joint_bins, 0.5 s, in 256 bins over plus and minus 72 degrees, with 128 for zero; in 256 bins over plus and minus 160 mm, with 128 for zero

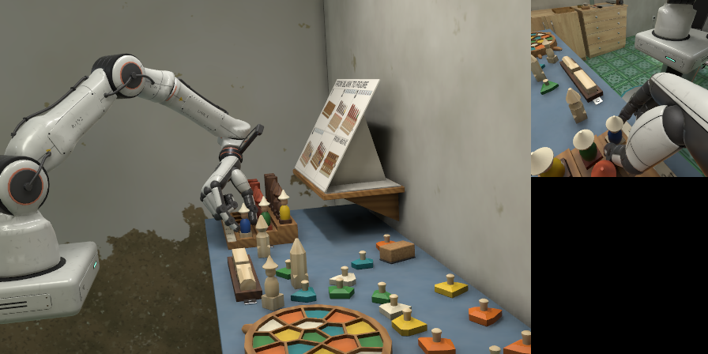R joints -42 49 72 -66 125 158, 543 247 61, 35 -43 -84, -80 -60 -3, 20, tips 22 38 176, 21 96 178, 10 63 93, -15 61 84, -32 58 76. Torso joints 461. Base. Camera 436 -1289 433, 11 98 -17, 99 -12 -8

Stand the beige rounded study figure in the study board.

128 121 128 121 138 119 39 128 128 128 128 128 128 127 128 132 129 125 134 129 128 133 128 128 128 128
